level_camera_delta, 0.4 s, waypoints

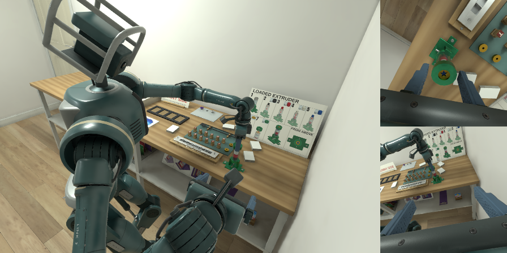R 105 381 343, 44 41 80, 86 7 -51, 110. L 249 572 789, 1 100 1, 23 -1 97, 55. Base. Camera 1510, 2 52 85, 100 -4 0

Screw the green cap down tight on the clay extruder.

R500500500 L500501500500433500500 B500500500
